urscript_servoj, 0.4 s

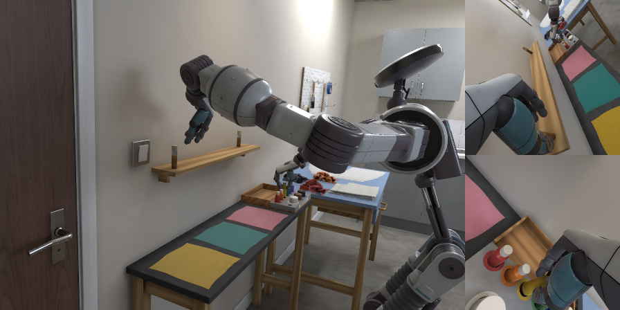R joints 98 68 -97 124 32 -68 62, 638 -328 902, 4 -26 -96, 100 8 2, 19, tips 22 35 153, 30 74 155, 6 75 154. L joints 117 75 -74 86 118 -79 -75, 706 518 1256, 36 6 -93, -16 99 0, 38, tips 21 -28 154, 30 -87 155, 6 -87 155. Torso joints 487. Base. Camera 51 1520 1437, 44 -88 -19, -89 -46 6
servoj([1.7033, 1.1890, -1.6987, 2.1575, 0.5552, -1.1831, 1.0777]) # right
rq_move(214) # right
set_thumb([0.022, 0.035, 0.153]) # right
set_index([0.030, 0.074, 0.155]) # right
set_middle([0.006, 0.075, 0.154]) # right
servoj([2.0363, 1.3084, -1.2925, 1.4956, 2.0571, -1.3755, -1.3006]) # left
rq_move(173) # left
set_thumb([0.021, -0.028, 0.154]) # left
set_index([0.030, -0.087, 0.155]) # left
set_middle([0.006, -0.087, 0.155]) # left
set_torso([0.487])
set_base([0.000, 0.000, 0.0000])

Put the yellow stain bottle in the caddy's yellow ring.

servoj([1.6850, 1.1953, -1.6973, 2.1482, 0.5433, -1.1500, 1.0915]) # right
rq_move(245) # right
set_thumb([0.023, 0.048, 0.150]) # right
set_index([0.029, 0.064, 0.152]) # right
set_middle([0.006, 0.072, 0.153]) # right
set_base([0.000, 0.000, 0.0002])
